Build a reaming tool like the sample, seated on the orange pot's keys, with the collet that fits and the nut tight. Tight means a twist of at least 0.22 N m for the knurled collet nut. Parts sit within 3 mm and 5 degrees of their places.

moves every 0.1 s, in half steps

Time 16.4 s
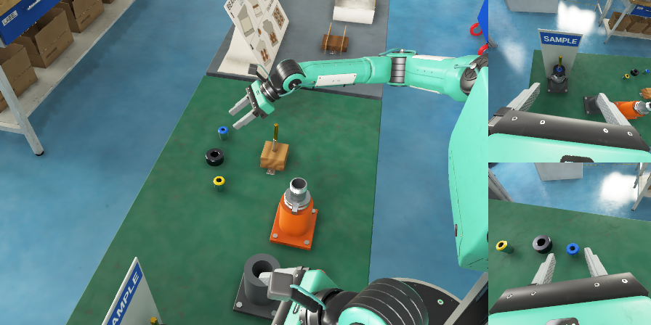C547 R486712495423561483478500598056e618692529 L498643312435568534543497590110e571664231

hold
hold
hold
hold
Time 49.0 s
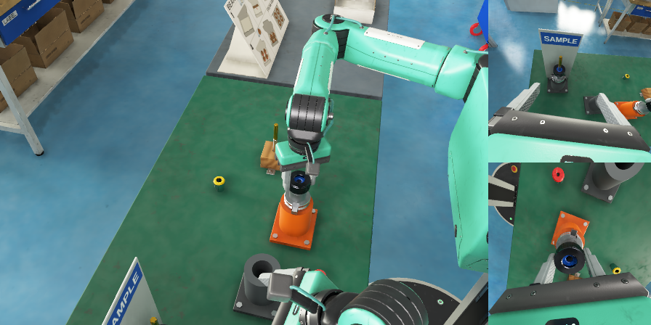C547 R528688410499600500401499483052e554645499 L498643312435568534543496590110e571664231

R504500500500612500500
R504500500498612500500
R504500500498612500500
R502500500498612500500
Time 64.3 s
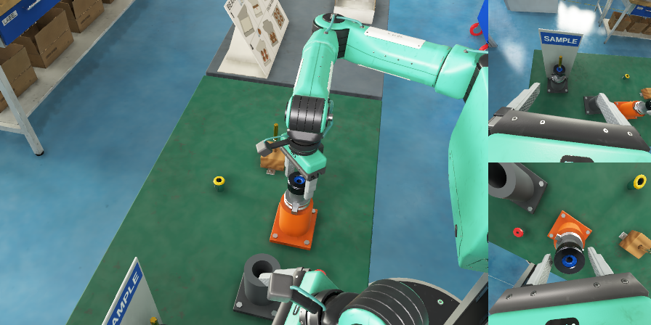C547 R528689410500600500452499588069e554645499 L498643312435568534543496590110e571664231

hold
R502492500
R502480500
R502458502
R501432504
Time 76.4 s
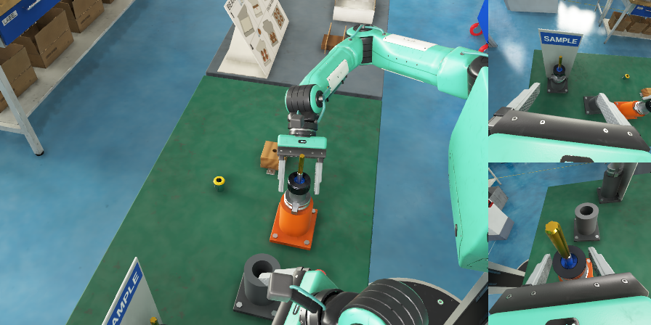C547 R527690405492564423401500510070e583667524 L498643312435568534543496590110e571664231

hold
R502498502500500500470
hold
hold
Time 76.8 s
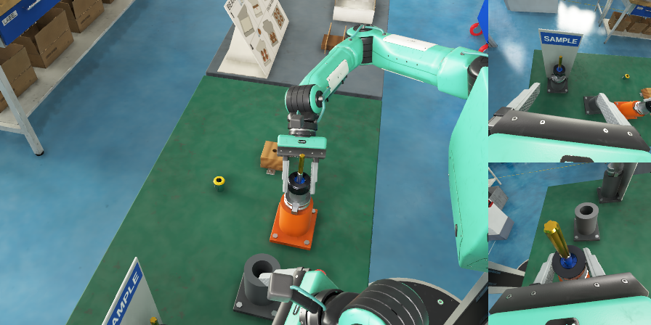C547 R527690405492564423401500510051e583667524 L498643312435568534543496590110e571664231

hold
hold
hold
R502498500500506500500
R500498500500514502500
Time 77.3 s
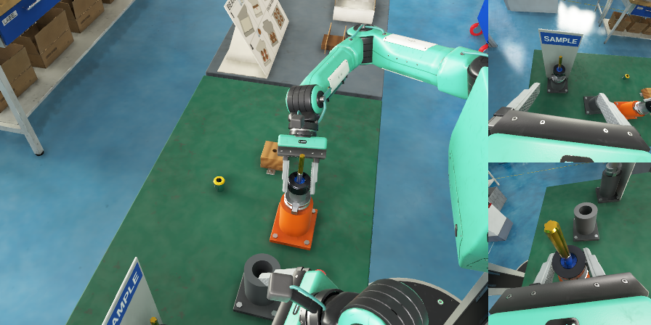C547 R527690405490564424401500513052e583667524 L498643312435568534543496590110e571664231

R498498502500524502500
R498498502500532500500
R498498502500536500500
R498498502500536500500
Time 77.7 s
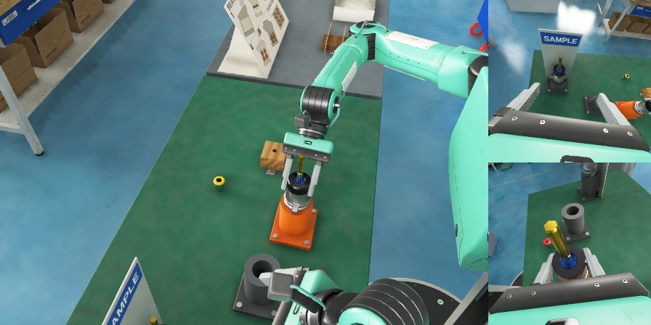C547 R526690405472564428407500536052e586665526 L498643312435568534543496590110e571664231

R498498502502534500500
R498498502502534500500
R498498504500536502500e495508493
R498498504500534502500
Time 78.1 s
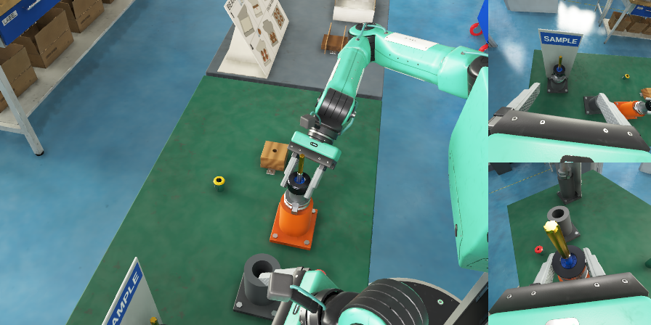C547 R525690406455564437419500558052e586667526 L498643312435568534543496590110e571664231

R500496502500530502500
R500496502500526502500
R500498502500522500500
R502498502500520500500
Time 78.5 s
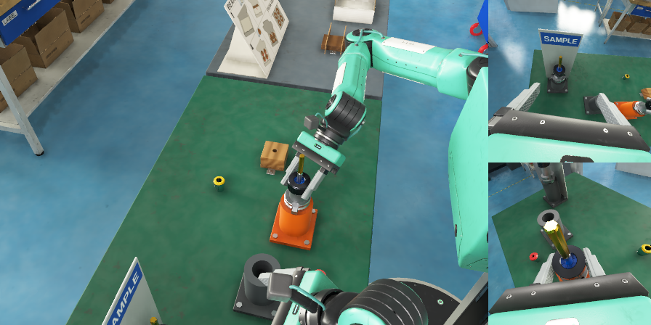C547 R524690407445564446430500571052e584670524 L498643312435568534543496590110e571664231

R502498502500520500500
R502498502500520500500
R502498502500516500500
R502498500500512500500
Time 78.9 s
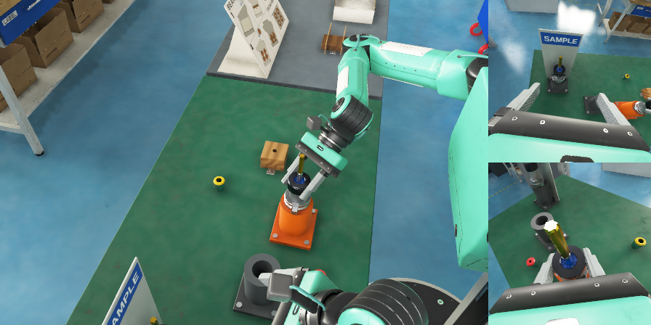C547 R524690407439564452438500578052e582673521 L498643312435568534543496590110e571664231

R502498500500510500500
R504498500500500500500
R504498500
hold
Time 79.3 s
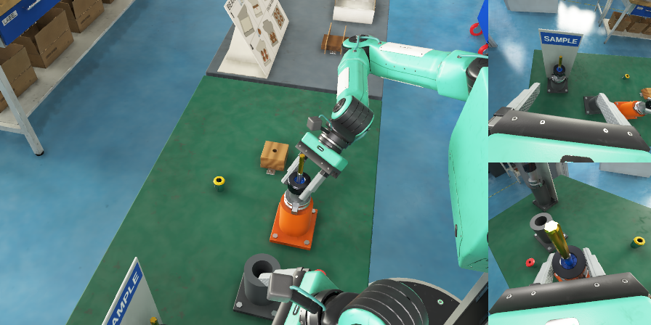C547 R524690407439564453439500579052e582673521 L498643312435568534543496590110e571664231

hold
hold
R504498500500498500523
hold
hold
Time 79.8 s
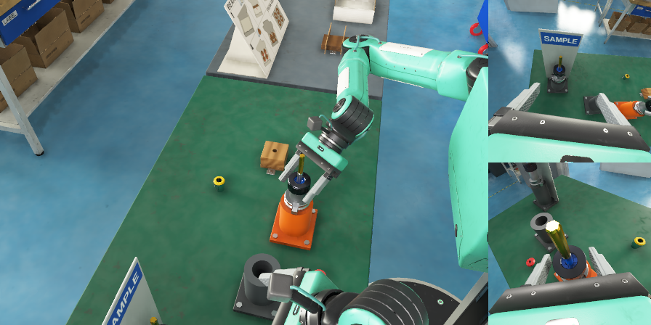C547 R524690407439564453438500579075e582673521 L498643312435568534543496590110e571664231

hold
R502496502
R507486507
R517470512
R530444522
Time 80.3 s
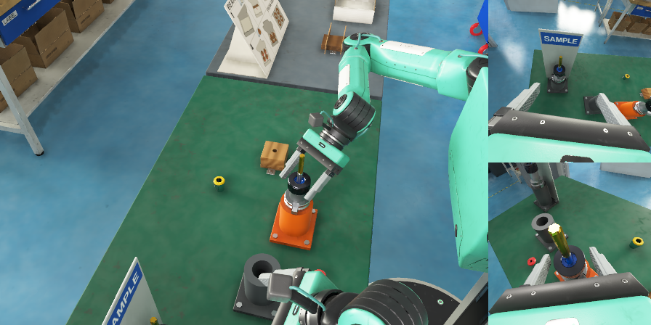C547 R525687408439564452438500579075e582672522 L498643312435568534543496590110e571664231

R536424531e517444526
R535424543500504500500e528440534
R526438550500508500500
R510462566500514500500
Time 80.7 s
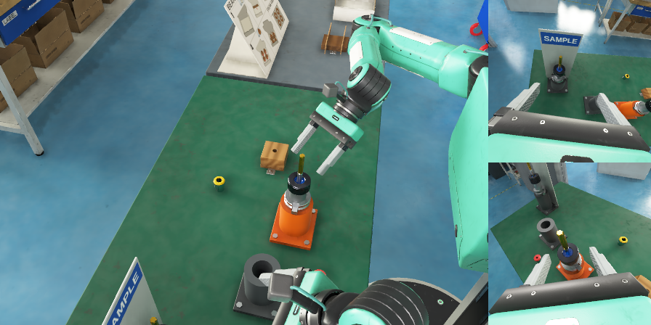C547 R532673416438564454440500580075e588661529 L498643312435568534543496590110e571664231

R498482580500520500500
R491494592500524500500
R490498594500524500500e581482532
R491498573500518500500
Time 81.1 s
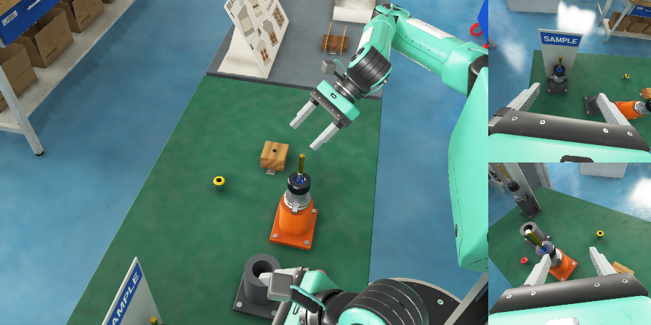C547 R530671434431564464454500589075e604657537 L498643312435568534543496590110e571664231

R496500546500512500500
R498500520
hold
R502498500
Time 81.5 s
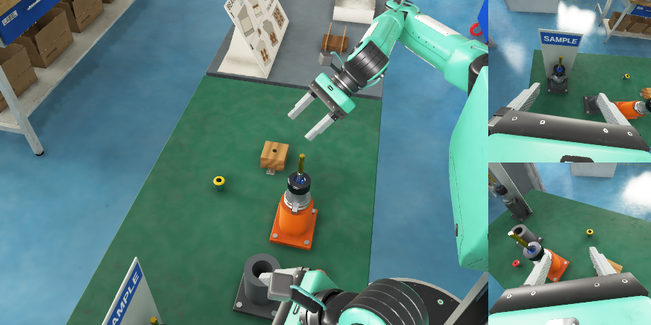C547 R529671440430564468459500591075e609656539 L498643312435568534543496590110e571664231

hold
hold
hold
hold
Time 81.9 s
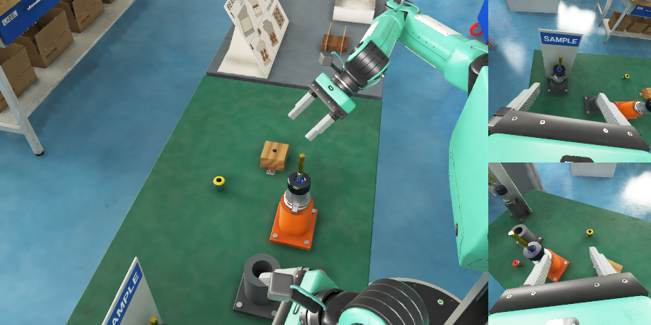C547 R529671440430564468459500591075e609656539 L498643312435568534543496590110e571664231

hold
hold
hold
hold
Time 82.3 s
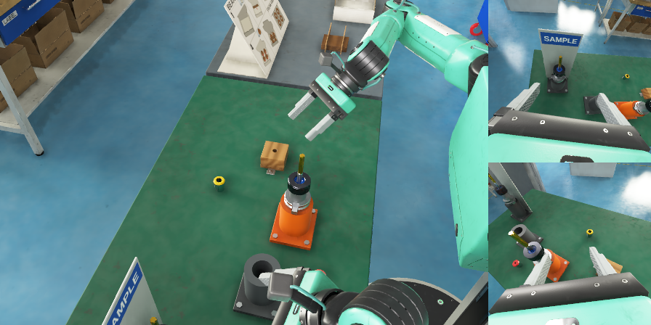C547 R529671440430564468459500591075e609656539 L498643312435568534543496590110e571664231

hold
hold
hold
hold
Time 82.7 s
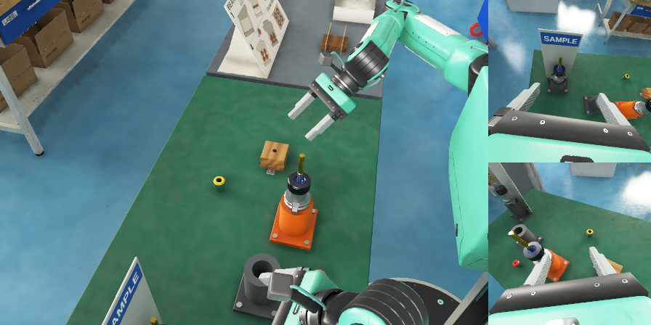C547 R529671440430564468459500591075e609656539 L498643312435568534543496590110e571664231

done
